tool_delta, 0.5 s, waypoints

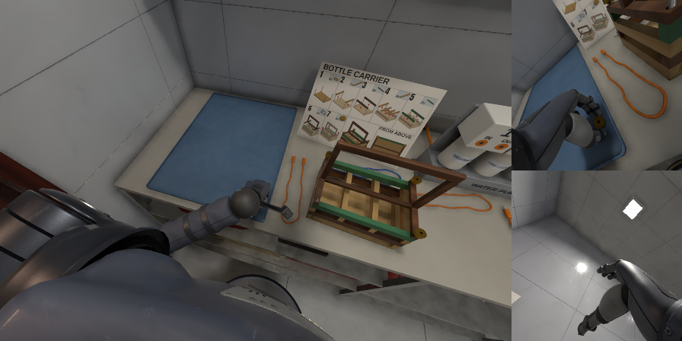R 137 -264 270, 23 2 97, -5 -100 3, 96, tips 15 -12 123, 21 106 124, 4 106 125, -13 107 122, -28 104 102. L 21 624 300, 0 100 0, -30 0 -95, 23, tips 15 -28 125, 24 -67 125, 6 -65 125, -10 -40 66, -21 -39 60. Base. Head 25 55. Camera 643, 0 82 57, 100 0 0

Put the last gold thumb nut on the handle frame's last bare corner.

R500500500i500500500r500500500 L500500500500500500482t501491498i500504500m500505500r500500498l500500499 B500500500 E501499
